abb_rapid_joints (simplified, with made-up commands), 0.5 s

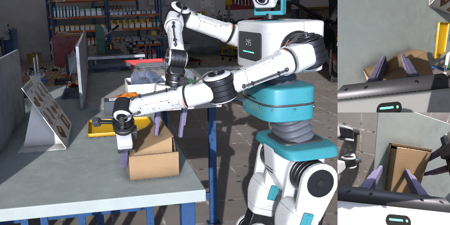R joints 113 6 -121 98 102 -60 -4, 445 2 929, 16 -1 -99, 99 -3 16, 75. L joints 74 11 -88 38 118 -64 14, 610 -3 854, -1 -61 -79, -2 -79 61, 50. Torso joints 385. Base. Camera 762 1514 1355, -20 -95 -22, -98 22 -4
T_ROB_R: MoveAbsJ [113.4,5.5,-120.8,97.6,102.1,-60.3,-3.5], v10, fine, tool0;
T_ROB_R: g_MoveTo 75.0;
T_ROB_L: MoveAbsJ [74.2,10.5,-87.7,38.4,118.3,-63.5,14.2], v10, fine, tool0;
T_ROB_L: g_MoveTo 49.6;
Set_torso [385.0];
Set_base [0.0,0.0,0.0];

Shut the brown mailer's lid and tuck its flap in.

T_ROB_R: MoveAbsJ [108.3,5.2,-121.3,94.0,105.2,-60.0,-8.1], v80, fine, tool0;
T_ROB_R: g_MoveTo 74.6;
T_ROB_L: MoveAbsJ [74.2,10.5,-87.6,38.2,118.4,-63.6,14.1], v10, fine, tool0;
Set_base [0.0,0.1,0.0];
